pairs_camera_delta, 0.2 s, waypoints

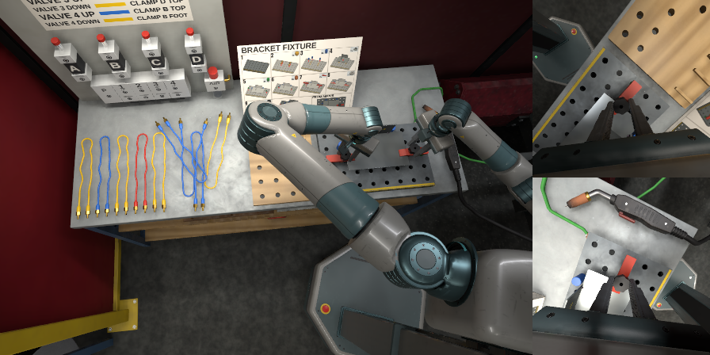R 529 -103 1218, -2 29 96, 36 89 -27, 34. L 280 -81 1206, -1 29 96, -82 -55 16, 34. Base. Camera 1199, 2 -29 -96

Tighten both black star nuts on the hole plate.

R: position x=-1 y=-1 z=+0 rotation rx=+0.9 ry=-13.6 rz=-44.9 grip=+13 | L: position x=+0 y=-1 z=+1 rotation rx=+0.5 ry=-14.0 rz=-45.5 grip=+13 | base forward=+0 left=-1 turn_left=+0.0
